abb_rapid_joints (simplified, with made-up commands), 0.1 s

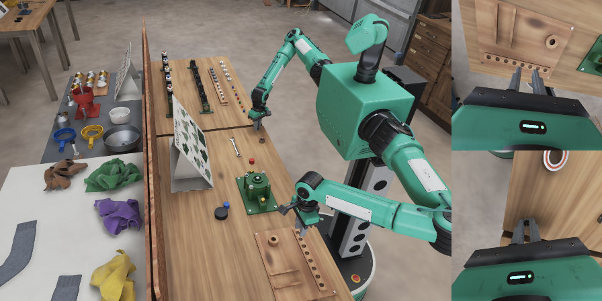R joints 52 96 -91 130 65 -58 -75, 302 -462 15, 1 0 -100, 90 44 1, 12. L joints 112 78 -122 132 -94 79 -124, 403 356 158, -1 0 -100, 5 -100 0, 24. Torso joints 691. Base. Camera 818 1016 1083, -17 -76 -62, -98 22 1
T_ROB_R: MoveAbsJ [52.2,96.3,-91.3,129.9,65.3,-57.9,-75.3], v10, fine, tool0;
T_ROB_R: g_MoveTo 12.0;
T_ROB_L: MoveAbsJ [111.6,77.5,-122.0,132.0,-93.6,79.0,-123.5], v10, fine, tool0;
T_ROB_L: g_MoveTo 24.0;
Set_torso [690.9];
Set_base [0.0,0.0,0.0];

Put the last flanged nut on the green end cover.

T_ROB_R: MoveAbsJ [52.5,97.0,-90.5,130.8,66.2,-58.9,-76.1], v40, fine, tool0;
T_ROB_R: g_MoveTo 0.0;
